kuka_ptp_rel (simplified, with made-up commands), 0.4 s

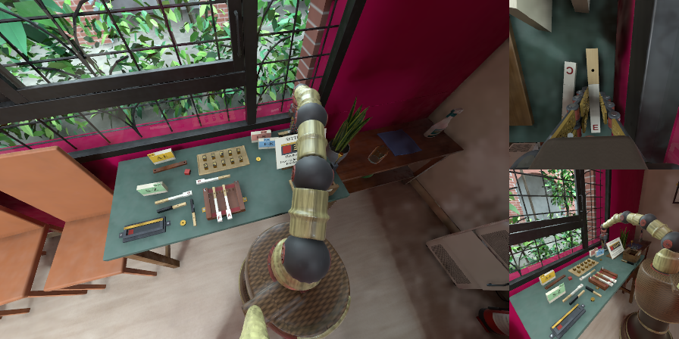R joints 37 65 12 40 0 62 -115, 691 -491 30, 0 0 -100, 98 -21 0, 21. Torso joints 247. Base. Camera 42 151 906, 47 -26 -84, -48 -88 0

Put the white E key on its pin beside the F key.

PTP_REL {A1 -0.47, A2 -9.06, A3 2.83, A4 7.34, A5 0.00, A6 -1.28, A7 2.47}
GRIP(11.8)
